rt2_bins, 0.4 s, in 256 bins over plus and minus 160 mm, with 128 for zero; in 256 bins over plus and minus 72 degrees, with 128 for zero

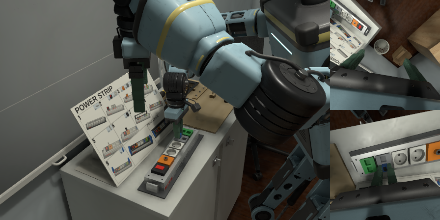R 416 -133 76, -6 3 -100, 44 90 0, 14. L 509 263 459, 0 0 -100, 0 100 0, 110. Base. Camera 457 838 753, 1 -86 -51, -100 1 -2

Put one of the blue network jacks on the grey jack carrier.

0 128 128 117 128 128 128 255 128 128 128 128 128 128 0 128 128 128
